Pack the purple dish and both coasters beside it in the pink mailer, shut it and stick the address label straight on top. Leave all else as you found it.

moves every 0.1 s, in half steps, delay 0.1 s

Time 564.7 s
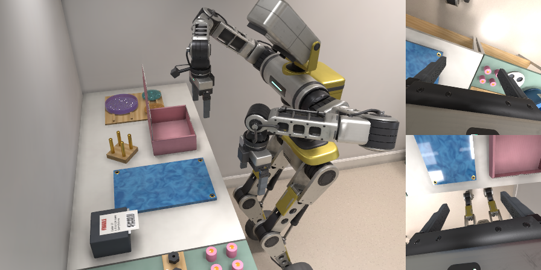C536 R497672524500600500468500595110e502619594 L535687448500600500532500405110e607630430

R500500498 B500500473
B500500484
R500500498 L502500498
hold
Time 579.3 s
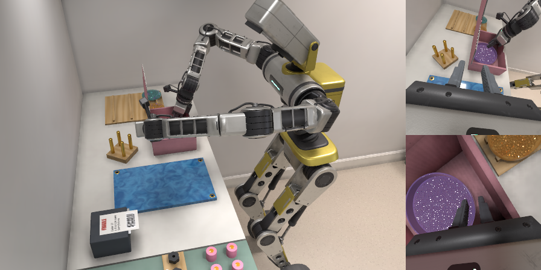C536 R465730584461592505513500599022e505652645 L455682508481553582597500522036e537641456

R498412504500498500500
R497400514500496498500e527460525
R489418551501488490500
R478450592502480482500
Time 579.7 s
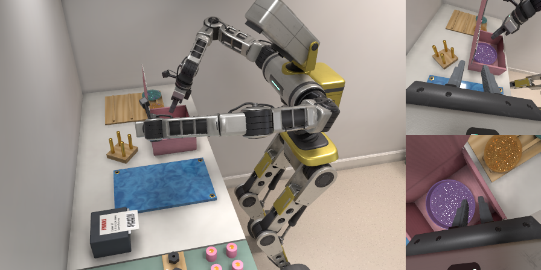C536 R464711586462592504510500599022e509645648 L455682508481553583598500522036e537641456

R469476617502476478500
R467486621502472478500
R459490618502472478500
R447494615504474480500e507502507
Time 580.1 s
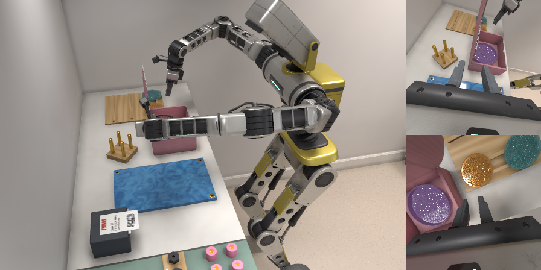C536 R458706610477597499492499600022e520648661 L455682508481553582598500522036e537641456

R434498610504476482500
R427502601504478484500
R428516593503482486500
R431528585503486488500
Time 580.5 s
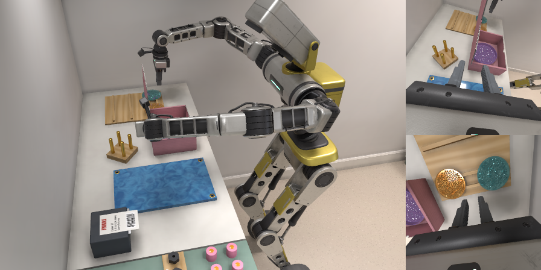C536 R444706633490600498476500597022e518649659 L455682508481553582597500522036e537641456

R447536565503490492500
R465540541
R482526518
R493510505
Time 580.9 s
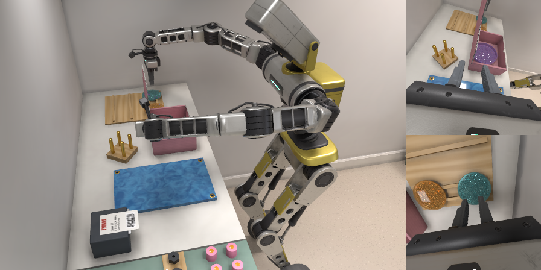C536 R434713645495600498470501595022e509652650 L455682508481553582597500522036e537641456

hold
hold
hold
R500516500500498500540
